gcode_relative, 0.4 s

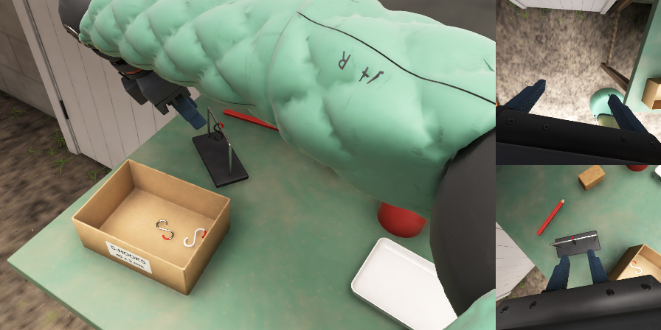R 754 231 127, 44 -20 -87, -41 -91 1, 32. L 650 607 273, 0 0 -100, 0 -100 0, 110. Camera 419 -161 545, 53 44 -72, 66 -75 3

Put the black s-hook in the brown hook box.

T1 G91 G1 X7.9 Y3.4 Z-15.8 A-0.2 B-0.2 C-0.7 S31.7
T2 G91 G1 X-0.5 Y0.0 Z0.4
